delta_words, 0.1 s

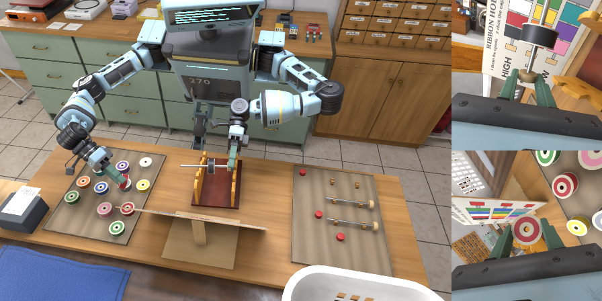R -358 795 609, 67 63 -38, -47 76 44, 49. L 16 749 634, -17 40 -90, -1 91 41, 30. Base. Camera 955, 0 73 68, 100 0 0

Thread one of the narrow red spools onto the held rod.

R right 47 up 22 away 12 tipaway 4 cw 3 tipright 14 close 10 L left 9 up 1 tipaway 0 close 30 B500500500
